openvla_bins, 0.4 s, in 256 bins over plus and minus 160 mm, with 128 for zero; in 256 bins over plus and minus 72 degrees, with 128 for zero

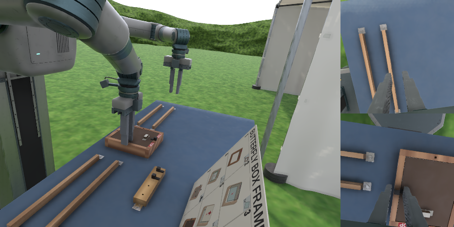R -156 93 759, -10 92 37, 32 -32 89, 25. L 21 -116 1067, -11 92 37, 94 21 -26, 23. Base. Camera 434, 10 -92 -37

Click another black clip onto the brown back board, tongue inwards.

136 107 112 127 138 132 50 128 128 128 128 128 128 46 128 128 128
